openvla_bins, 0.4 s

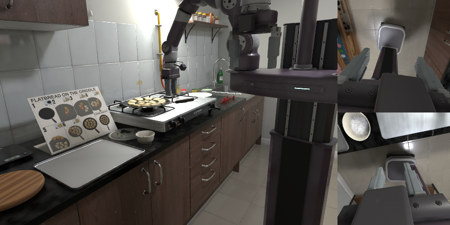R 13 -104 1178, 4 96 26, 59 -24 77, 41. L 217 -128 593, 4 96 26, -68 -17 72, 94. Base. Camera 464, -4 -96 -26

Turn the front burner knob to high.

129 128 128 128 128 128 110 129 128 128 128 128 128 255 82 178 128
